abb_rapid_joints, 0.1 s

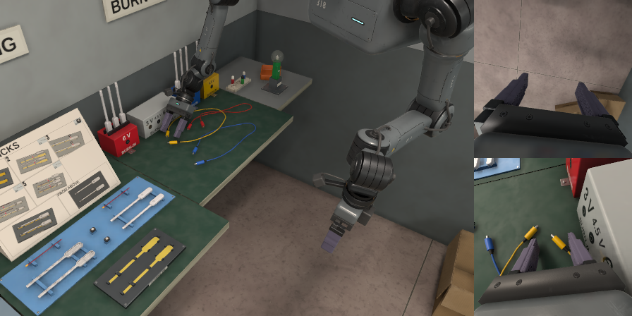R joints 31 60 -110 60 29 15 -101, 383 -494 818, 61 31 -73, 45 -89 0, 58. L joints -27 -8 10 129 37 -100 68, 261 298 987, 9 -13 -99, -89 -46 -2, 94. Torso joints 630. Base. Camera 778 721 1719, -38 -67 -63, -88 48 2
T_ROB_R: MoveAbsJ [30.9,60.1,-109.9,60.1,29.3,15.0,-100.6], vmax, fine, tool0;
T_ROB_R: g_MoveTo 58.0;
T_ROB_L: MoveAbsJ [-26.9,-8.2,9.9,129.2,37.0,-99.6,68.0], vmax, fine, tool0;
T_ROB_L: g_MoveTo 94.0;
Set_torso [629.9];
Set_base [0.0,0.0,0.0];

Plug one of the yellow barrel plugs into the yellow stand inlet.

T_ROB_R: g_MoveTo 17.9;
